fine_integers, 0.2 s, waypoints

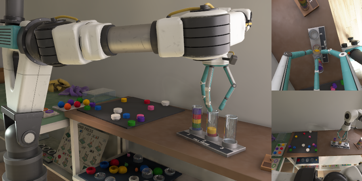R 525 -388 127, 1 0 -100, -69 72 0, 36, tips 0 -25 199, 21 12 199, -21 12 199. Base. Camera -293 -916 388, 64 73 -21, 75 -66 0
52475,-38765,12748,-11757,29080,-46,3571,0,-2495,19909,2068,1197,19950,-2081,1180,19949,0,0,0

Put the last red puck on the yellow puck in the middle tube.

53258,-36371,14001,-11760,29079,-43,4054,0,-2660,19909,2299,1345,19944,-2319,1290,19945,5,-14,1
